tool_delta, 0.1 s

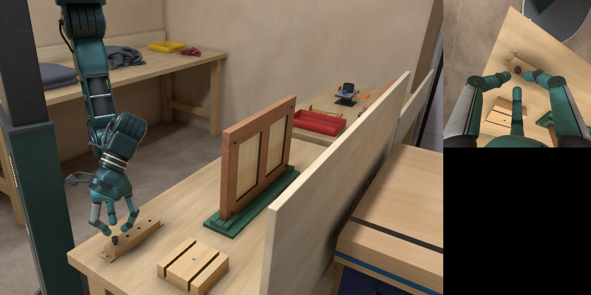R -242 557 719, 0 100 0, 57 0 82, 27, tips 0 -22 152, 19 11 152, -19 11 153. Base. Camera 1422, 1 43 90, 100 -3 0

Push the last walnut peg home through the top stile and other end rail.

R503499514500500500501t500500499i500500500m500500500 B500500500
